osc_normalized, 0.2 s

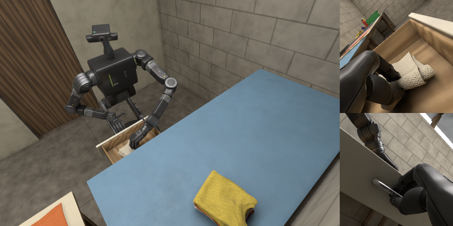R 304 -150 711, 88 -1 -47, 47 2 88, 0, tips 14 43 123, 21 51 124, 4 48 124, -13 51 122, -29 56 110. L 465 -165 714, -1 -36 -93, 1 93 -36, 7, tips 14 -32 125, 20 -53 126, 4 -54 127, -13 -47 122, -28 -49 109. Base. Camera 1264 -354 1712, -61 39 -69, 61 79 -9

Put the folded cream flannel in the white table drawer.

[0.000, 0.000, 0.000, 0.000, 0.000, 0.000, 0.99, 0.000, 0.000, 0.000, 0.000, 0.000, 0.000, 0.000, 0.000, 0.000, 0.000, 0.000, 0.000, 0.000, 0.000, 0.000, 0.002, 0.014, 0.001, 0.000, 0.000, 0.000, 1.00, 0.000, 0.000, 0.000, 0.000, 0.000, 0.000, 0.000, 0.000, 0.000, 0.000, 0.000, 0.000, 0.000, 0.000, 0.000, 0.000, 0.000, 0.000]
